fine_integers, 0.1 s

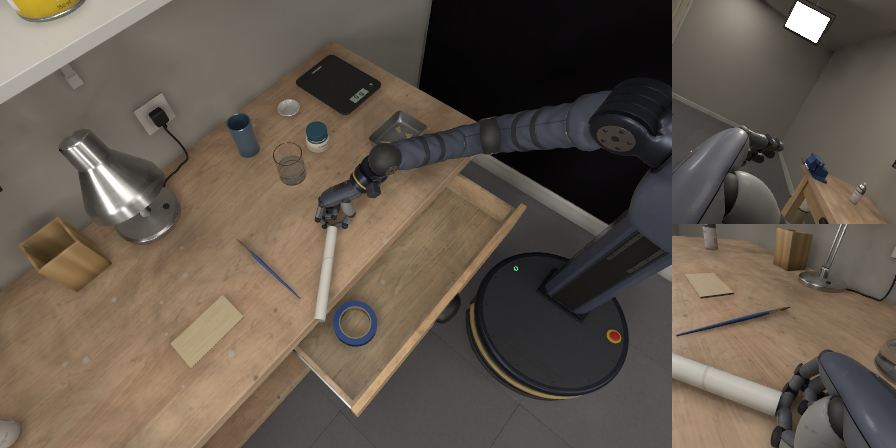R 470 -601 156, 42 23 -88, 59 -81 7, 0, tips 17 39 106, 20 51 108, 6 44 68, -10 42 60, -22 40 54. L 573 91 473, 42 -88 -24, -89 -35 -29, 96, tips 15 12 123, 21 -106 124, 4 -106 125, -13 -107 122, -28 -104 102. Camera 759 -241 1029, -31 -37 -88, -68 73 -7
46987,-60143,15590,-28095,-9398,-7361,0,1739,3943,10573,2000,5079,10776,626,4374,6784,-991,4167,6036,-2185,4037,5441,57258,9126,47258,16205,-14035,15467,9600,1504,1196,12310,2111,-10563,12425,395,-10617,12531,-1256,-10692,12153,-2816,-10438,10222

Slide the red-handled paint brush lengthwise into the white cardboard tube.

47567,-59726,15771,-28084,-9395,-7374,0,1754,4099,10503,2016,4897,10686,618,4366,6734,-993,4167,6050,-2161,4038,5442,57212,9085,47284,16197,-14038,15468,9600,1503,1195,12310,2112,-10563,12425,394,-10616,12531,-1257,-10692,12153,-2816,-10438,10222
